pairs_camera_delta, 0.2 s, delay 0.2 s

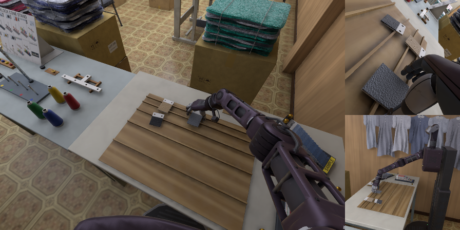R 116 5 769, 3 54 84, -90 -36 26, 72, tips 13 -3 105, 18 81 106, 3 82 105, -10 82 102, -23 83 89. Base. Head 15 54. Camera 1437, 0 -58 -81

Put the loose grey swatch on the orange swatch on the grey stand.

position x=-1 y=+5 z=+8 rotation rx=-0.1 ry=-0.2 rz=+0.1 grip=-18 thumb thumb_x=+0 thumb_y=+8 thumb_z=-1 index index_x=+0 index_y=-10 index_z=+0 middle middle_x=+0 middle_y=-10 middle_z=+0 ring ring_x=+0 ring_y=-14 ring_z=+0 little little_x=+0 little_y=-14 little_z=+3 | base forward=+0 left=+0 turn_left=+0.0
